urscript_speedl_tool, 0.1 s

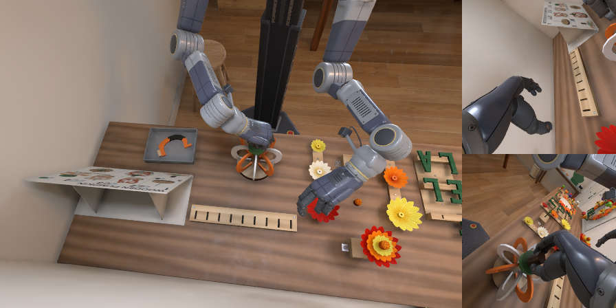R 60 725 391, 1 100 0, 100 -1 3, 20, tips 16 29 124, 23 64 125, 6 64 125, -10 41 65, -21 39 58. L 203 667 161, -9 92 -39, 94 21 27, 71, tips 15 -4 124, 24 -90 125, 6 -89 125, -10 -40 66, -21 -39 60. Base. Camera 908, -3 90 43, 100 4 0

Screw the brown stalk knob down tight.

speedl(in_tool([0.001, -0.005, 0.031, 0.00, -0.01, 1.14]), a=5) # right
rq_move(245) # right
set_thumb([0.000, 0.000, 0.000]) # right
set_index([0.000, 0.000, 0.000]) # right
set_middle([0.000, 0.000, 0.000]) # right
set_ring([0.000, 0.000, -0.017]) # right
set_little([0.000, 0.000, 0.000]) # right
speedl(in_tool([0.000, 0.000, 0.000, 0.00, 0.00, 0.00]), a=5) # left
rq_move(68) # left
set_thumb([0.000, 0.000, 0.000]) # left
set_index([0.000, 0.000, 0.000]) # left
set_middle([0.000, 0.000, 0.000]) # left
set_ring([0.000, 0.000, 0.000]) # left
set_little([0.000, 0.000, 0.000]) # left
set_base([0.000, 0.000, 0.00])
